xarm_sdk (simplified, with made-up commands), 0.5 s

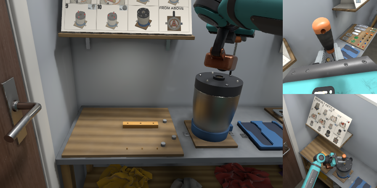R 436 62 374, 84 -36 -40, -39 -92 1, 26. Base. Camera -226 185 451, 89 22 -41, 25 -97 3
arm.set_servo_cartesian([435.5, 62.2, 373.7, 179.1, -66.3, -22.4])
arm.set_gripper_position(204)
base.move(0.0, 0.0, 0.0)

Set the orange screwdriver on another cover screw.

arm.set_servo_cartesian([409.2, 67.2, 360.0, 180.2, -66.4, -14.6])
arm.set_gripper_position(124)
base.move(0.1, 0.0, 0.0)
